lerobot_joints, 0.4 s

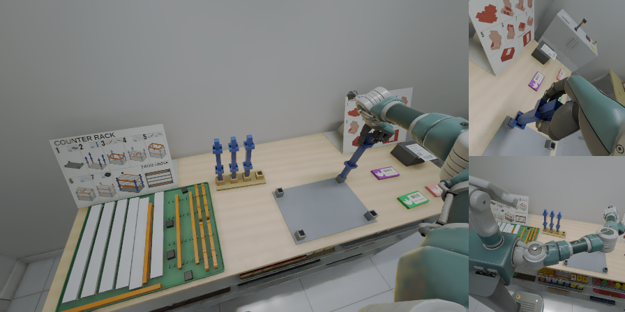R joints 93 67 -109 55 -118 72 -93, 527 -672 1116, -1 0 -100, 0 -100 0, 32, tips 15 23 124, 23 70 125, 6 70 125, -10 42 56, -22 41 51. Torso joints 883. Base. Head -15 46. Camera 132 -28 1606, 67 -17 -72, -25 -97 0
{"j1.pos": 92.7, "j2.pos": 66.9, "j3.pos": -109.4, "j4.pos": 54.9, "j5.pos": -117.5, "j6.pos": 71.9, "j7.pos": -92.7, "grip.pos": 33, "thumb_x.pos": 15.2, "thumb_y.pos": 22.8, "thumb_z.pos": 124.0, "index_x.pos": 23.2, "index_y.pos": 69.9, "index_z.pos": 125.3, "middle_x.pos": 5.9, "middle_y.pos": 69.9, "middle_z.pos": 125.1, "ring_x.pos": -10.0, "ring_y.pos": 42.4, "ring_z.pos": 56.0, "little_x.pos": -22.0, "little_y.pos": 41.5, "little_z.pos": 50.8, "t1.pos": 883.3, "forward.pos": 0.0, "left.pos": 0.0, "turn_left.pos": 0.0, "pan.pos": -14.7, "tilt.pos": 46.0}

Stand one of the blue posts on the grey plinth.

{"j1.pos": 91.5, "j2.pos": 66.5, "j3.pos": -109.4, "j4.pos": 54.4, "j5.pos": -117.3, "j6.pos": 70.9, "j7.pos": -92.1, "grip.pos": 18, "thumb_x.pos": 19.1, "thumb_y.pos": 59.6, "thumb_z.pos": 109.2, "index_x.pos": 20.9, "index_y.pos": 49.6, "index_z.pos": 119.1, "middle_x.pos": 5.4, "middle_y.pos": 50.9, "middle_z.pos": 117.8, "ring_x.pos": -10.0, "ring_y.pos": 43.2, "ring_z.pos": 56.0, "little_x.pos": -21.7, "little_y.pos": 41.5, "little_z.pos": 50.7, "t1.pos": 883.3, "forward.pos": -0.2, "left.pos": -0.1, "turn_left.pos": 0.0, "pan.pos": -14.7, "tilt.pos": 46.0}
